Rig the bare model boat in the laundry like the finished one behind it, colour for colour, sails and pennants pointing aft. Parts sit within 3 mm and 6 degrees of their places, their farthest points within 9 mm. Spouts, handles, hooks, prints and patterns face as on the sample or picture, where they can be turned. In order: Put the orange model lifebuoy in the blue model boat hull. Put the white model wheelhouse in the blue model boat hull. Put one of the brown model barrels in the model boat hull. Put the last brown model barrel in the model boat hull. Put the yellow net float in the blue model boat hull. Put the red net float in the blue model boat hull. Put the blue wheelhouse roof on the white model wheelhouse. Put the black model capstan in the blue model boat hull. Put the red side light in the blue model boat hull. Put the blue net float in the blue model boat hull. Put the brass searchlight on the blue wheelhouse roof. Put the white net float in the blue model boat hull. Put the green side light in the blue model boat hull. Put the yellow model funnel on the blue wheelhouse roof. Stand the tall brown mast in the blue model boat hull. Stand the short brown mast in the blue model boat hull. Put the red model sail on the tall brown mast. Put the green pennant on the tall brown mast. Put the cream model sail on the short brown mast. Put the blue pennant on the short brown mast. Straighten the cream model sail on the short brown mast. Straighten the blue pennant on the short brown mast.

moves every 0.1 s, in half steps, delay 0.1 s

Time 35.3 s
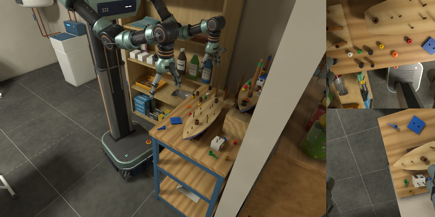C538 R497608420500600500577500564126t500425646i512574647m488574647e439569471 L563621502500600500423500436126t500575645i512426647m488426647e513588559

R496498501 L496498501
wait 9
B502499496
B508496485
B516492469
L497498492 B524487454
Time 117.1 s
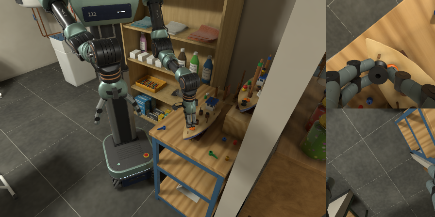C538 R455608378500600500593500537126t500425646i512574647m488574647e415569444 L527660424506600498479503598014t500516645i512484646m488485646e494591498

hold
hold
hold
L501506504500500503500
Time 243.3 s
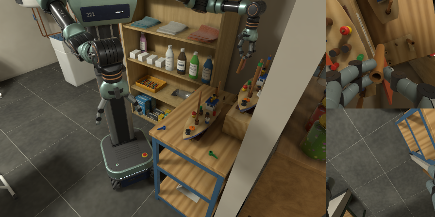C538 R454609377500600500591500540126t500425646i512574647m488574647e412570443 L606604499500600500451500587008t500510645i512486646m488485647e549547555

B523441514
B525437515
B526434516
B526433516
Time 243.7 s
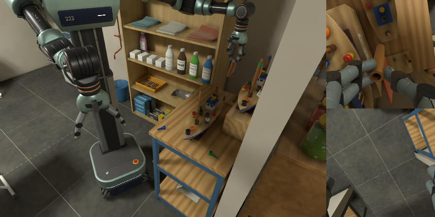C538 R443608362499600500590500544126t500425646i512574647m488574647e398569425 L591604489500600500448500585008t500510645i512486646m488485647e530547542

B526433516
B526433516
B525436516
B524439515
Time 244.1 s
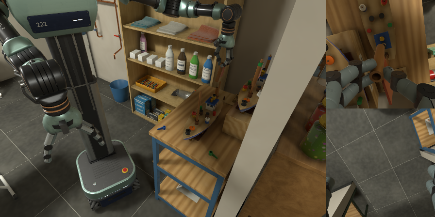C538 R428609339500600500588500548126t500425646i512574647m488574647e382569403 L568604474501600500443500582008t500510645i512486646m488485647e508547526

B522445513
B520450512
B517455511
B514464509
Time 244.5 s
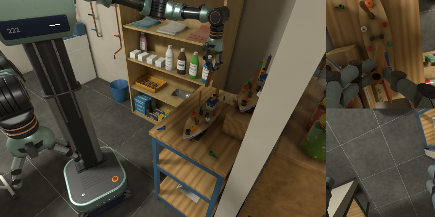C538 R418609322500600500586500552126t500425646i512574647m488574647e369569383 L553604462501600500440500580008t500510645i512486646m488485647e490547511

B511471507
Lt500490496m500512495 B508480505
B504488502
hold
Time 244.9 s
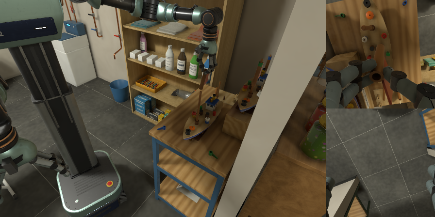C538 R413609314500600500585500553126t500425646i512574647m488574647e362570373 L546604457501600500439500579008t500510645i512486646m488485647e480547503

hold
hold
hold
hold
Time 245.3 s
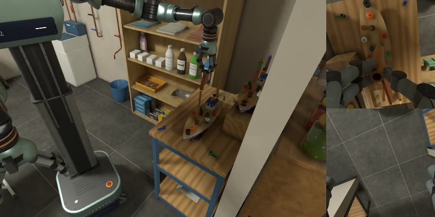C538 R413608315499600500585501553126t500425646i512574647m488574647e361570372 L546604457500600500439500579008t500511645i512486646m488486646e480547503

hold
L490484485499504498500
L492474471497510499500
L492462457497514499500
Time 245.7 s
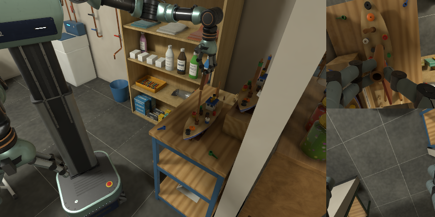C538 R413609314500600500585500553126t500425646i512574647m488574647e361570371 L545603455501600500439501580008t500511645i512486646m488486646e480547502

L489458447496516497500
L489468452498514496500
R496498502 L490480462499510498500
L492488479
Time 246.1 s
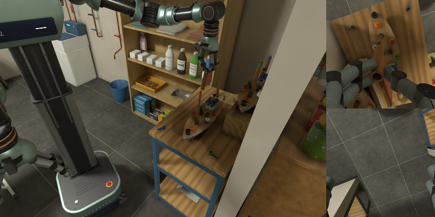C538 R413609314500600500585500553126t500425646i512574647m488574647e361569372 L544596444502600498449503586008t500511645i512486646m488486646e481551495

L494494496
hold
hold
hold
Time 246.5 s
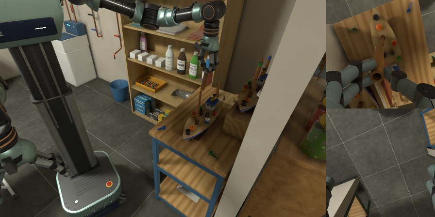C538 R413608314500600500585500553126t500425646i512574647m488574647e361570372 L544595442502600497450503586008t500511645i512486646m488486646e481552493

hold
L496498500502502495500
L494498501504502491500
L492498502508500489500
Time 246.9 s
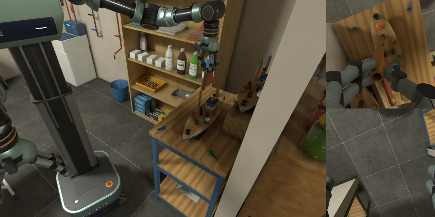C538 R413609314500600500585500553126t500425646i512574647m488574647e361570372 L544595442504600498451504587008t500511645i512486646m488486646e481552493

L490496503512500487500
L491498505510500488500
L493498504507502492500
hold
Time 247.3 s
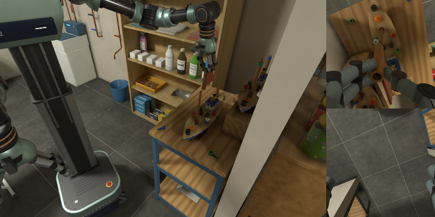C538 R413608314500600500585500553126t500425646i512574647m488574647e361570372 L543596443512599505451502587008t500511645i512486646m488486646e480553495

L496496500501500497500
hold
hold
L491500500
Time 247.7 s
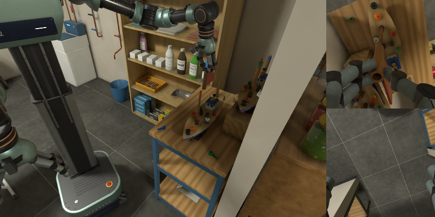C538 R413609314500600500585500553126t500425646i512574647m488574647e361570372 L543595443514599506451502587008t500511645i512486646m488486646e480553495

L487502497
L485502496
L485500496502500499500
L487500497
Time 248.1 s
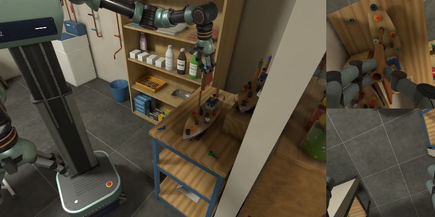C538 R413608314500600500585500553126t500425646i512574647m488574647e361570372 L541596442514599506451501587008t500511645i512486646m488486646e479554495

L487500496
L487500497
L491502500
L494510501
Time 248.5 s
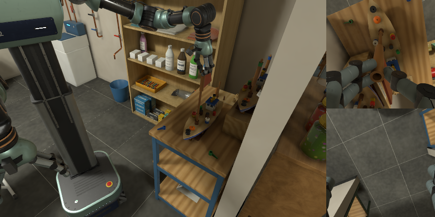C538 R413609314500600500585500553126t500425646i512574647m488574647e361570372 L539597441514599507451501587008t500511645i512486646m488486646e479555495

L495518503
L496526502
L499532503
L499544503501500502500
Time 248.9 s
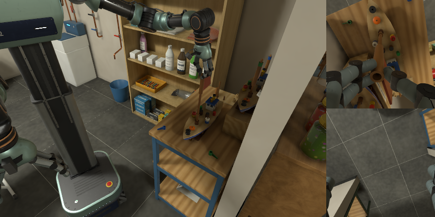C538 R413608314500600500585500553126t500425646i512574647m488574647e361570372 L539601441514599507451501587008t500511645i512486646m488486646e478556495

L497556504
L497562504
L497562504
L497560504497500499500
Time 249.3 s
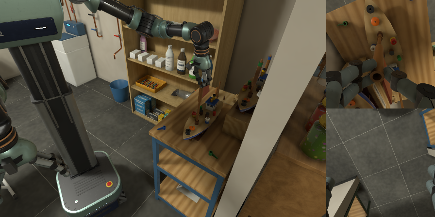C538 R413609314500600500585500553126t500425646i512574647m488574647e361570372 L540614441513599507451500587008t500511645i512486646m488486646e476562493

L497562504
L497562504500500500500
L498558501
L498546501500500500500
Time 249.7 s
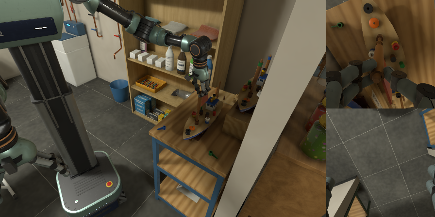C538 R413608314500600500585500553126t500425646i512574647m488574647e361570372 L540628442512599507451500587008t500511645i512486646m488486646e473568491

L498534501
L497518504
Lt500488495
Lt500487494i500509497m500512495
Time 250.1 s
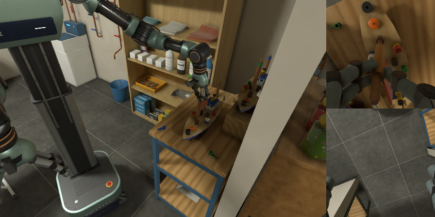C538 R413608314500600500585500553126t500425646i512574647m488574647e361569372 L540633442513599506451501587007t500511645i512487645m488486646e471570488

Lt500485493i500510496m500514495
L498506501t500488495i500508497m500511496
L496504502t500496499i500503499m500504499
L496502502t500501500i500499500m500499500
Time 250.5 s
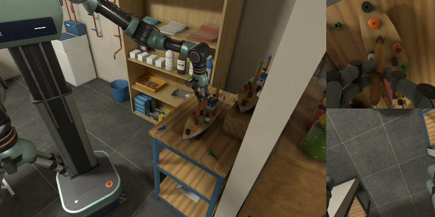C538 R413609314500600500585500553126t500425646i512574647m488574647e361569372 L541633442513599506451501587007t500511645i512487645m488486646e471571488

L495500503t500502500i500498500m500498500
L496498502t500503500i500496500m500497500
Lt500504500i500496500m500496500
L496494500t500516500i500486501m500487500
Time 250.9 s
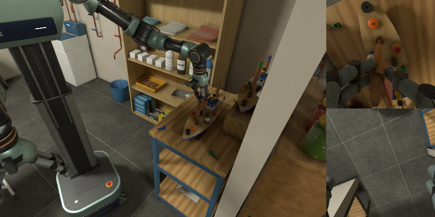C538 R413609314500600500585500553126t500425646i512574647m488574647e361569372 L541634442512599506451500587013t500514646i512484645m488483646e471571488

Lt500514500i500488501m500489500
L494492501i500493501m500493500
L496478502
L498456501
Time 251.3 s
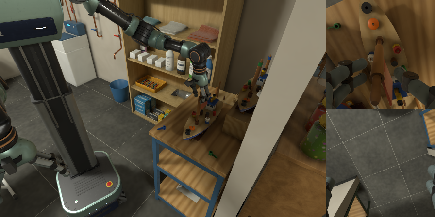C538 R413608314500600500585500553126t500425646i512574647m488574647e361570372 L540633442512599506451500587038t500528646i512473646m488473646e471570489

L498432501
L496418500500502500500
L496426496501514502500
L495446489501528506500
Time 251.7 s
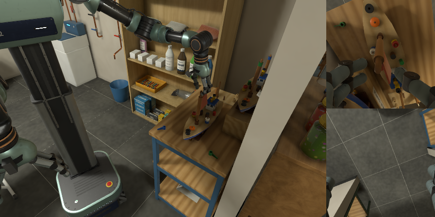C538 R413609314500600500585500553126t500425646i512574647m488574647e361570372 L540619442512599506453500588038t500528646i512473647m488473646e474565492

L494472483501536506500
L495484482503538505500
L494490483503538505500
L494490483501538506500
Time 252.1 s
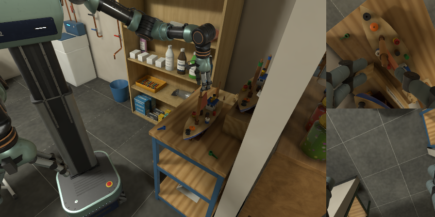C538 R413609314500600500585500553126t500425646i512574647m488574647e361570372 L540614438509599505477497597038t500528646i512473647m488473646e476564490

L492490484501538506500
L492490484502538504500
L494490483502538504500
L494492483500538504500
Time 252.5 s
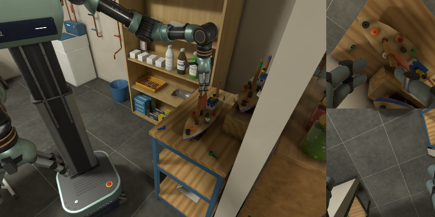C538 R413608314500600500585500553126t500425646i512574647m488574647e361570372 L539613435507600504501496600038t500528646i512473647m488473646e476565485

L494490483500538504500
L494490483500538504500
L494490483500538504500
L495492485500538504500
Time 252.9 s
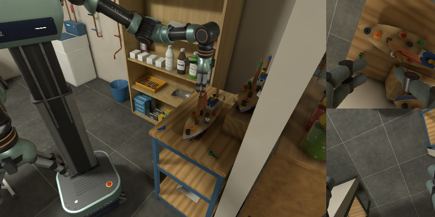C538 R413609314500600500585500553126t500425646i512574647m488574647e361570372 L538611430504600502532497595038t500528646i512473647m488473646e476565481

L493490486499538503500
L492490484497536504500
L495490485497534504500
L495492487499530503500
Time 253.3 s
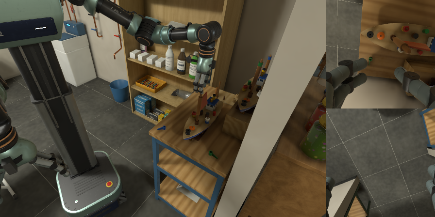C538 R413608314500600500585500553126t500425646i512574647m488574647e361570372 L538610427502600501554498584038t500528646i512473647m488473646e476565477

L495494489499524503500
L495496494501516502500
L495496498500508500500
hold
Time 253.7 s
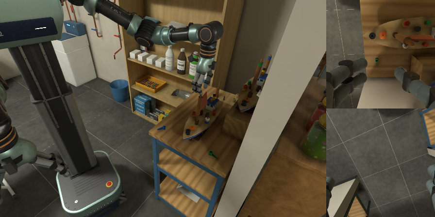C538 R413609314500600500585500553126t500425646i512574647m488574647e361570372 L537609425499600500568500573038t500528646i512473647m488473646e477565474

hold
hold
B501501500
B508503500
B520508500
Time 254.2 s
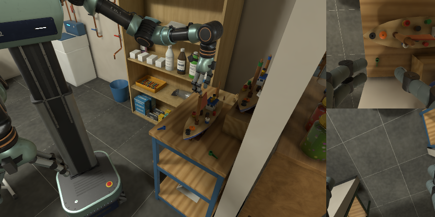C538 R413608314500600500585500553126t500425646i512574647m488574647e361570372 L537609425500600500569500573038t500528646i512473647m488473646e477566474

B534513499
B541515499
B543516499
B536513500
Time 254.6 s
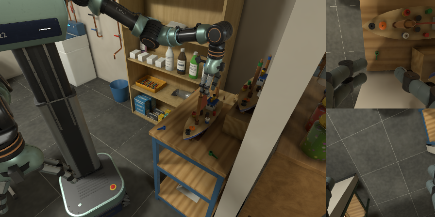C538 R420608309500600500585500553126t500425646i512574647m488574647e371569364 L544608419500600500569500573038t500528646i512473647m488473646e487566465

B524509499
B509503500
L480482517
hold
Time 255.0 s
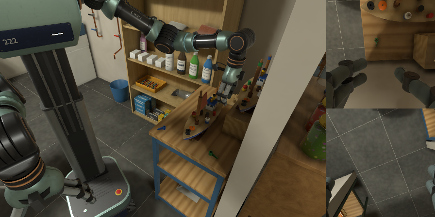C538 R434610297499600501585501553126t500425646i512574647m488574647e381570357 L559610407499600501569500573038t500528646i512473647m488473646e496565460

hold
hold
hold
hold
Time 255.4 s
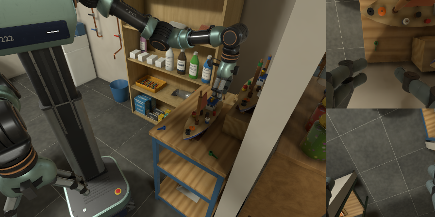C538 R431608300500600500585500553126t500425646i512574647m488574647e380569357 L555608411500600500569500573038t500528646i512473647m488473646e496565459

hold
hold
hold
hold
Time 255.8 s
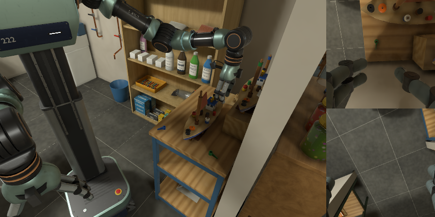C538 R432609299499600500585500553126t500425646i512574647m488574647e380570357 L557609409500600500569500573038t500528646i512473647m488473646e496565459

R499502498 L499502498
R500512496e502506495 L500512496e500512491
R499522498e501520497 L497520499e501524493
R496532502e501534497 L494530501e500536496
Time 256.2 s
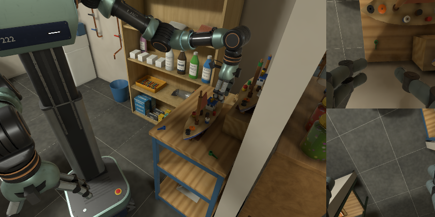C538 R432609299500600500585500553126t500425646i512574647m488574647e380570357 L557610409500600500569500573038t500528646i512473647m488473646e496566459

R495536503e501538497 L495536503e500540496
R495548503e499542498 L495548503e499546494
R496550502e499540498 L496548502e498544492
R496546502e501538497 L498544501e498542492
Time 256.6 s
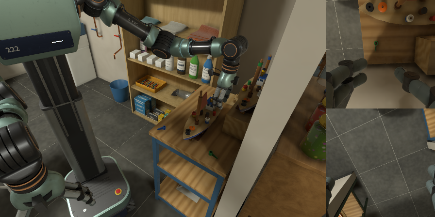C538 R432617299500600500585500553126t500425646i512574647m488574647e380579357 L556617409500600500569500573038t500528646i512473647m488473646e496575459

R496542500e501538497 L498542501e499542494
R496536500e501538497 L496536500e501542493
R496538502e501538497 L494536501e500542496
R496536502e503538496 L496536502e502542495
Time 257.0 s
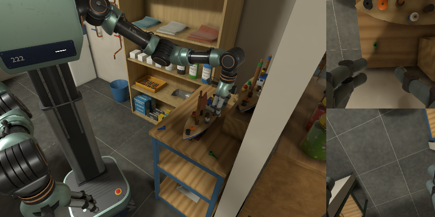C538 R432628299499600500585500553126t500425646i512574647m488574647e380587357 L557628409500600500569500573038t500528646i512473647m488473646e495584459

R496540502e503540496 L496540502e501542493
R498542501e501540497 L498540501e501544493
R498544501e501540497 L496542502e501544493
R496542502e501540497 L496540502e499544494
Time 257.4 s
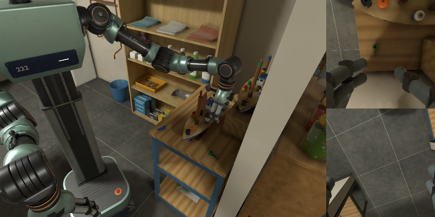C538 R432637299500600500585500553126t500425646i512574647m488574647e380596357 L556637409500600500569500573038t500528646i512473647m488473646e495593459

R496538502e501538497 L496538502e499542494
R496540502e501538497 L496538502e501542493
R496538502e500538496 L496538502e501542493
R497538499e500538496 L496536500e501542493
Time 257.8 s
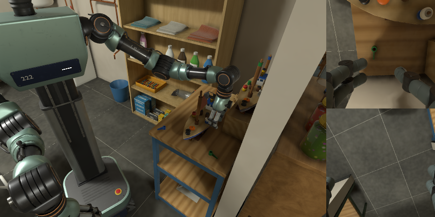C538 R432646299500600500585500553126t500425646i512574647m488574647e380606357 L556646410500600500569500573038t500528646i512473647m488473646e495602459

R497540499e500540496 L497538499e501542493
R496542502e501540497 L498540501e501544493
R496538502e501540497 L496538502e500542496
R496530502e503536496 L496530502e502540495
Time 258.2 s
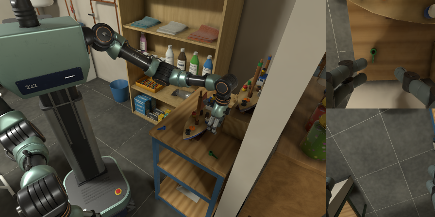C538 R432655299500600500585500553126t500425646i512574647m488574647e380615357 L557655409500600500569500573038t500528646i512473647m488473646e496611459

R496520502e503528496 L496518502e502530495
L496506502
hold
hold
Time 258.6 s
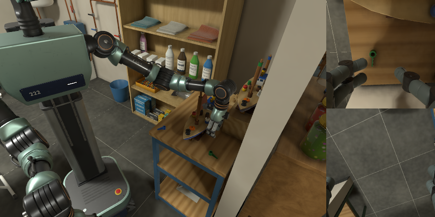C538 R432660299500600500585500553126t500425646i512574647m488574647e380621357 L557660409500600500569500573038t500528646i512473647m488473646e496617459

hold
hold
L496510497500506500500
L496522493498514501500
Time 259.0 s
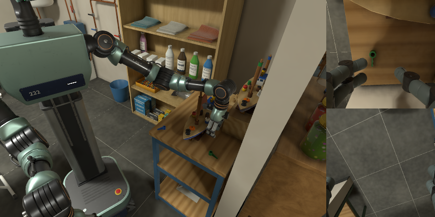C538 R432659299500600500585500553126t500425646i512574647m488574647e380621357 L556660410500600500569500573038t500528646i512473647m488473646e496617459

L495536491499520503500
L494544488499526503500
L495554485498532501500
L495560485498534501500
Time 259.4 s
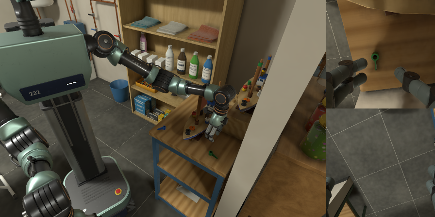C538 R432660299500600500585500553126t500425646i512574647m488574647e380621357 L556667408498600500578502563038t500528646i512473647m488473646e494619456

L495558487498532501500
L494554488498528501500
L495546491498520501500
L495532496498510501500
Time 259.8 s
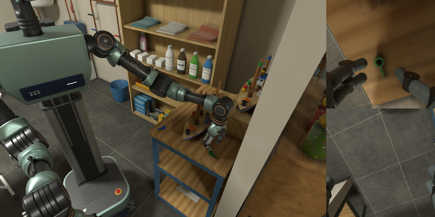C538 R432660299500600500585500553126t500425646i512574647m488574647e380621357 L556680404496600499590504543038t500528646i512473647m488473646e492621451

L497516499
L496504502500502500500
hold
hold
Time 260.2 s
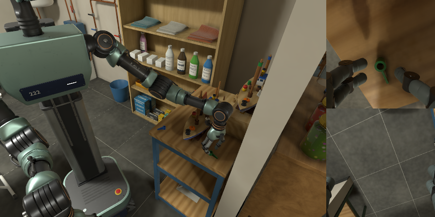C538 R432660299500600500585500553126t500425646i512574647m488574647e380621357 L556685404496600499592505538038t500528646i512473647m488473646e491622449

hold
hold
L497496499
L499496498
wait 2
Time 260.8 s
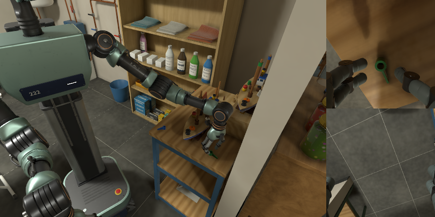C538 R432660299500600500585500553126t500425646i512574647m488574647e380621357 L556685403495600499592505538038t500528646i512473647m488473646e492622448

hold
L497506504499500498500t500494500i500505500m500504500
L497514504
L497518504t500494500i500505500m500504500
L498516501t500494500i500505500m500504500
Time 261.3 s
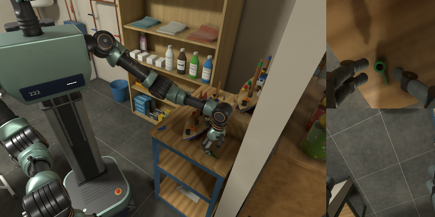C538 R432660299500600500585500553126t500425646i512574647m488574647e380621357 L556687404496600499592504538031t500524646i512476647m488475646e491622448

L496516502t500494500i500505500m500504500
L496514500t500494500i500505500m500504500
L496508500t500494500i500505500m500504500
Lt500494500i500505500m500504500
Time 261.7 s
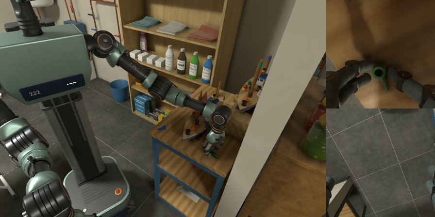C538 R432660299500600500585500553126t500425646i512574647m488574647e380621357 L556690404496600499592504538021t500518646i512481647m488479646e491622447

Lt500494500i500505500m500504500
Lt500494500i500505500m500504500
Lt500499500i500501500m500504501
L498494501t500496498i500503498m500502499
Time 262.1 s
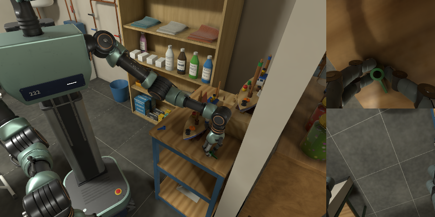C538 R432660299500600500585500553126t500425646i512574647m488574647e380621357 L556691404496600498592504538010t500512646i512486647m488483647e491622447

L496480500500496500500t500489494i500508496m500507497
L495464498501490497500t500483492i500513495m500511495
L491456496501480497500t500483491i500514495m500512495
L489456492502472499500t500484492
